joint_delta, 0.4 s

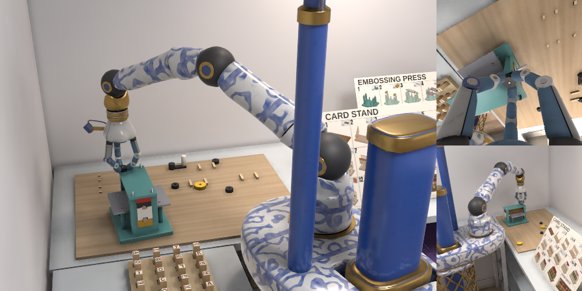R joints -28 55 6 58 -5 68 101, 582 312 161, 0 0 -100, 37 -93 0, 17, tips 0 -16 145, 16 4 145, -11 13 145. Torso joints 577. Base. Camera -883 789 935, 80 -43 -43, -48 -88 -1

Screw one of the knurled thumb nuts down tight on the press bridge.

R493497485502513500563505t500527483i462493473m527468471 B500500500
